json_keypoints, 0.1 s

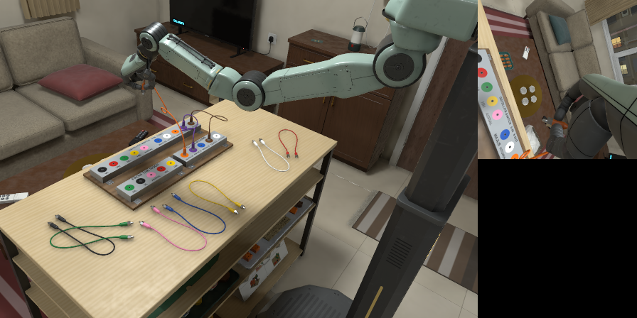R 860 182 311, 7 -46 -88, 91 40 -13, 0, tips 23 42 129, 26 66 131, 8 54 76, -13 52 67. Base. Camera -179 964 931, 49 -65 -58, -76 -64 9
{"arm": {"points": [850.9, 237.3, 416.7, 850.8, 177.8, 312.1, 868.9, 185.9, 309.4], "thumb": [22.9, 41.7, 128.8], "index": [26.1, 65.8, 130.9], "middle": [8.4, 54.5, 75.6], "ring": [-13.4, 52.0, 67.4]}, "base": [0.0, 0.0, 0.000]}

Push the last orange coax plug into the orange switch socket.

{"arm": {"points": [876.3, 205.3, 402.1, 878.5, 135.2, 304.3, 897.8, 141.9, 302.0], "thumb": [24.3, 53.0, 123.4], "index": [27.0, 56.2, 125.3], "middle": [8.4, 54.6, 75.6], "ring": [-13.4, 52.1, 67.5]}}
